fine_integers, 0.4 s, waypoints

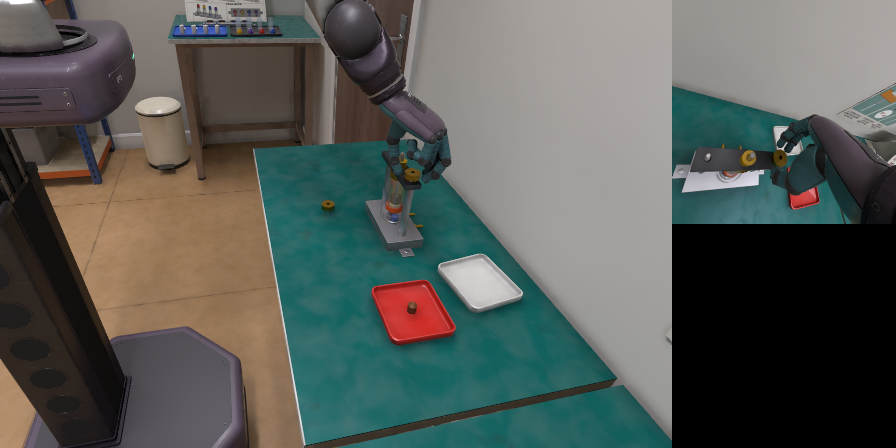R 586 -117 155, 0 0 -100, 89 -45 0, 32, tips 15 23 124, 24 70 125, 6 70 125, -10 41 61, -21 39 56. Base. Camera 306 -677 485, 21 78 -59, 97 -23 5
58632,-11676,15459,26721,16458,-47,3158,1496,2332,12405,2402,6970,12494,632,7009,12549,-1020,4102,6094,-2136,3922,5574,0,0,0

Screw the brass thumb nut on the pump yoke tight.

58615,-11680,16283,19741,24424,-46,3172,1429,2346,12411,2400,6963,12493,644,6998,12552,-1024,4009,6569,-2140,3920,5839,-22,44,-1
